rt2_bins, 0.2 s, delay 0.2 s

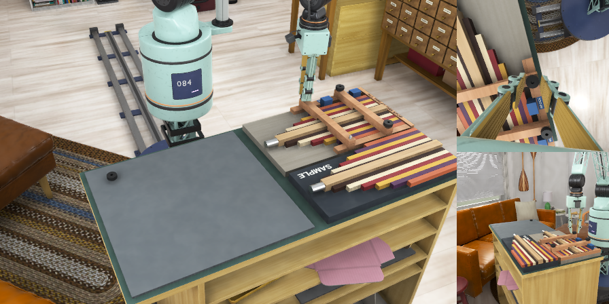R 514 312 98, 0 0 -100, -95 31 0, 35. Camera 1735 -456 927, -74 29 -61, 37 93 0

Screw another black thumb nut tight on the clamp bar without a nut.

0 128 128 128 128 128 190 204
